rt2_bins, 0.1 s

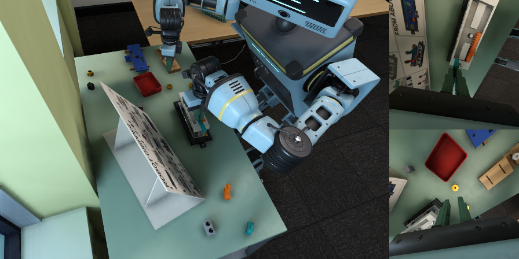R 448 -220 134, 0 0 -100, -53 -85 0, 19. L 465 66 146, 0 1 -100, -100 4 0, 7. Base. Camera 801 544 874, -33 -48 -81, -89 46 9

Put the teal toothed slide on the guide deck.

0 128 128 128 128 128 128 211 127 110 127 127 128 125 254 128 128 128
